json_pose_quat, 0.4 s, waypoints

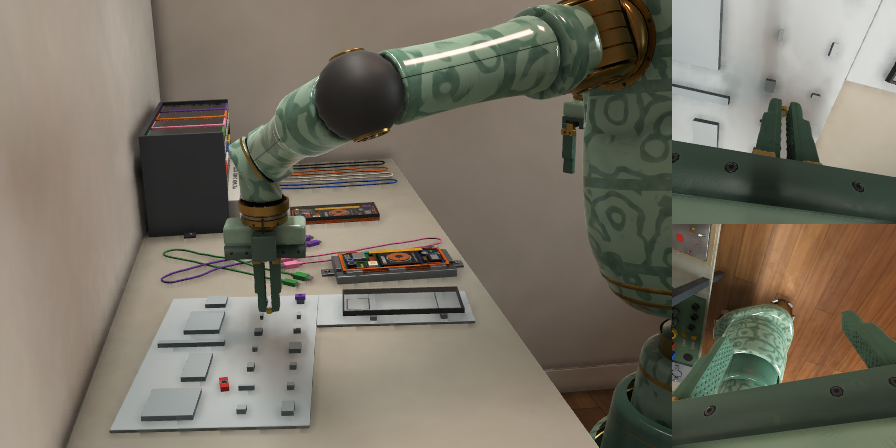R 379 -254 890, -1 0 -100, 0 -100 0, 110. L 398 497 818, 1 0 -100, -64 -77 -1, 7. Base. Camera -504 1121 1285, 73 -61 -31, -65 -76 -3
{"right": {"position": [0.379, -0.254, 0.890], "rotation": [0.001, 1.000, 0.000, -0.006], "gripper": 0.110}, "left": {"position": [0.398, 0.497, 0.818], "rotation": [0.003, -0.940, 0.341, -0.002], "gripper": 0.007}, "base": [0.000, 0.000, 0.000]}

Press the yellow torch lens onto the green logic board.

{"right": {"position": [0.379, -0.255, 0.890]}, "left": {"position": [0.474, 0.355, 0.839], "rotation": [0.000, -0.947, 0.322, 0.001], "gripper": 0.005}}
